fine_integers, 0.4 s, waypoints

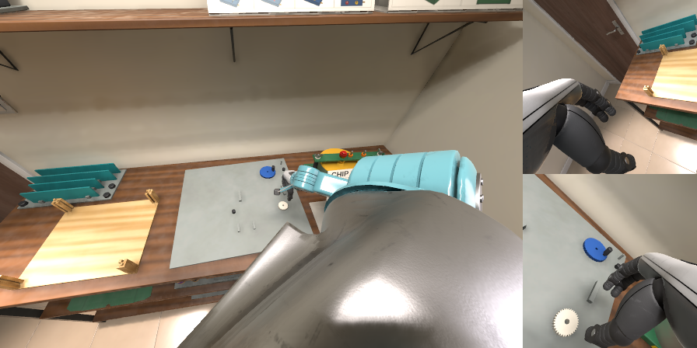R 281 -458 122, 0 -1 -100, 72 -69 0, 56, tips 15 11 125, 24 82 126, 6 83 126. L 412 401 463, 0 0 -100, -97 -26 0, 60, tips 15 -9 125, 23 -84 126, 7 -85 126. Base. Head -49 48. Camera 74 -59 703, 45 -51 -74, -75 -66 0
28058,-45819,12173,28828,12333,-82,5612,1497,1125,12488,2406,8223,12575,644,8252,12576,41164,40128,46344,24911,-19138,-11,6013,1511,-905,12451,2340,-8381,12551,652,-8455,12556,0,0,0,-8474,8311

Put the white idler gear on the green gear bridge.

28379,-44705,5168,28654,12919,24,5643,1500,1108,12488,2403,8243,12576,640,8260,12574,41166,40115,46343,24908,-19139,-5,6019,1516,-914,12453,2337,-8349,12546,660,-8484,12558,0,-1,0,-8474,8311
